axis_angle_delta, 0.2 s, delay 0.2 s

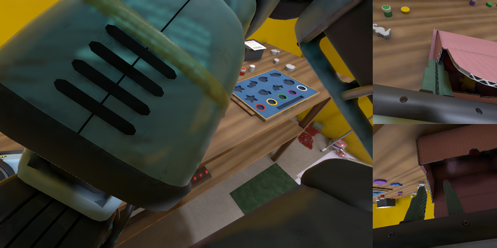R 418 6 140, 72 -23 -66, 29 96 -1, 30. L 528 176 104, 79 -25 -56, -32 -95 -3, 2. Base. Head -24 48. Camera 216 -32 405, 61 -27 -74, -41 -91 0

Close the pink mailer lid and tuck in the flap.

right position: -2.1 4.2 5.6; rotation: 0.30 0.95 -0.04 25.3
left position: 0.2 0.1 -0.2; rotation: 0.76 0.62 0.16 0.9; gripper: 0.0
base: 0.0 0.0 0.0
